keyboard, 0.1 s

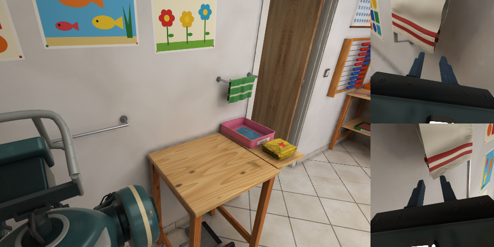R -616 729 755, -42 -62 67, 33 -79 -52, 34. L -791 728 644, -42 -62 67, -33 79 52, 34. Base. Camera 762, 0 43 90, 100 -1 0

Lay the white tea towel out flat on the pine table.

R> a1 r2 w2 i1 L> a1 r2 w2
